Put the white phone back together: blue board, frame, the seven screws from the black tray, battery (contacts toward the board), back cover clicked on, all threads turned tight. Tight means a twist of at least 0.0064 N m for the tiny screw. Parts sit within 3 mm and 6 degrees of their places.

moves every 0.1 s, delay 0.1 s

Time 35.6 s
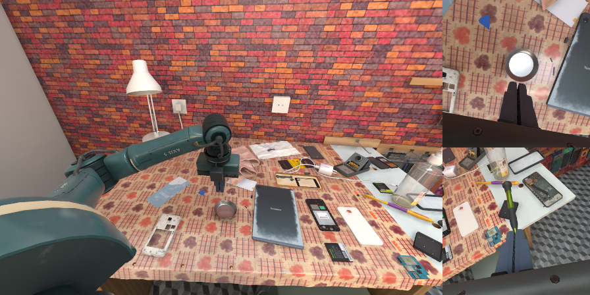C530 R644582289527570566593500462001e625548178 L505599352505599515597499476001e433566337 E535530

L544491466502522499500e535489513
L540492469502520499500e535491510
L532494475502516499500e527488508
L523496482502511499500
L512498491501506500500
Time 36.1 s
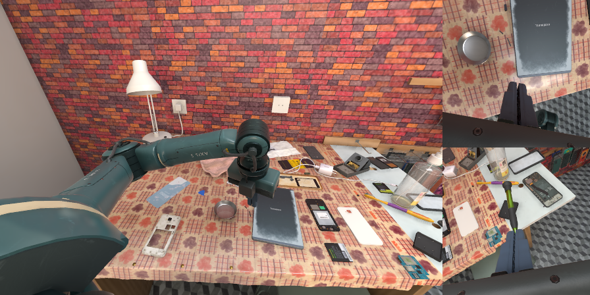C530 R644582289527570566593500462001e625548178 L524595337511598516584500446001e447562341 E535530

L504499497
hold
hold
B500499501
B501496503
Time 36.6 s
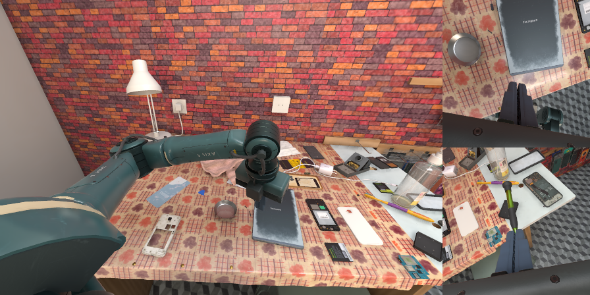C530 R644582289527570566593500462001e625548178 L527595335512598517581500442001e450561342 E535530

B501491505
B502486508
B503481511
B504476514
B505473516
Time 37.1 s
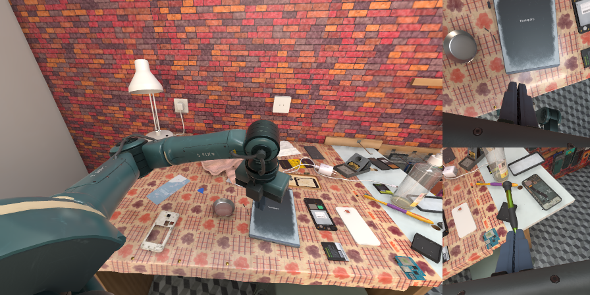C530 R644582289527570566593500462001e624548178 L527595335512598516581500442001e450561342 E535530

B505470519
B505467520
B506464522
B506462522
B507462523
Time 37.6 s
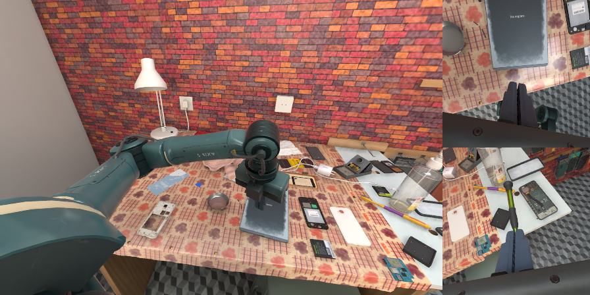C530 R644582289527570566593500462001e625548178 L527595335512598517581500442001e450561342 E535530

B507461524
B507462524
B506462523
B506464521
B506465521
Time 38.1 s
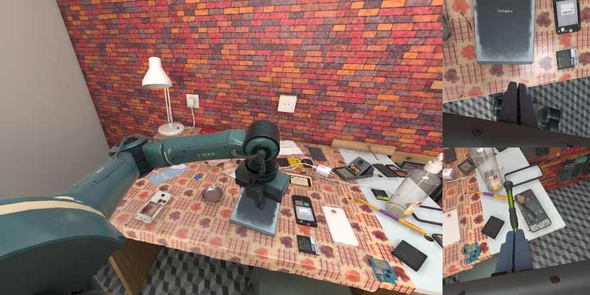C530 R644582289527570566593500462001e625548178 L527595335512598517581500442001e450561342 E535530

B505469519
B504472518
B504475515
B504479513
B503484510
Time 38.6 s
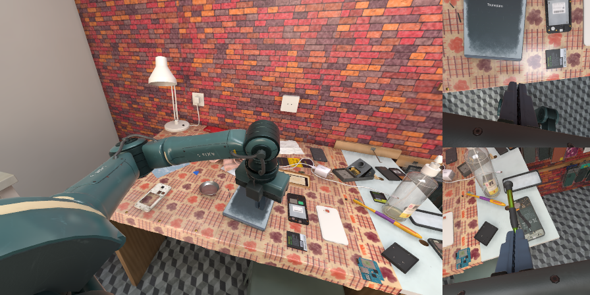C530 R644582290526570566593501462001e625548178 L527595335512598517581500442001e450561342 E535530

B501489507
B501493504
hold
B501496502
B502492504
